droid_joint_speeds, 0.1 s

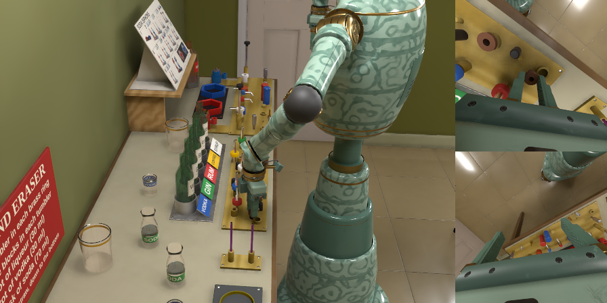R joints -6 126 -26 133 112 -50 46, 255 -417 293, -1 0 -100, -1 100 0, 110. L joints -16 78 -39 109 62 -51 94, 184 442 31, 0 0 -100, -64 76 0, 25. Torso joints 521. Base. Camera -300 1708 1011, 36 -79 -50, -91 -41 1

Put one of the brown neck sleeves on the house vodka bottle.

[0.00, 0.00, 0.00, 0.00, 0.00, 0.00, 0.00, 0.00, 0.01, -0.01, 0.00, -0.01, 0.00, -0.01, -0.01, 0.82, 0.000, 0.000, 0.000, 0.00]
